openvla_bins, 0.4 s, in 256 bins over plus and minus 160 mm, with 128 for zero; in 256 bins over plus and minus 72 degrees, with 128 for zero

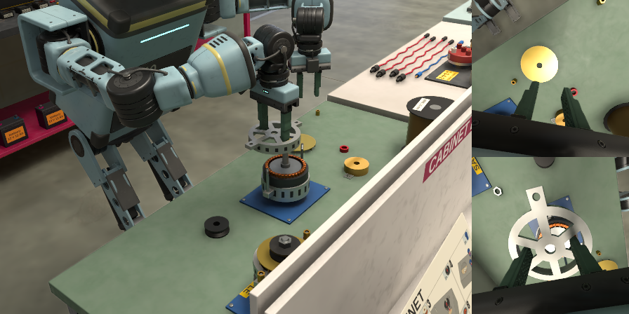R 89 -61 1212, 5 86 51, -66 -36 66, 59. L 208 -185 1499, 5 86 51, 99 -11 9, 36. Base. Camera 784, -5 -86 -51

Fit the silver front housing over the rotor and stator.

149 137 160 127 116 122 111 147 111 185 127 102 113 84 128 128 128
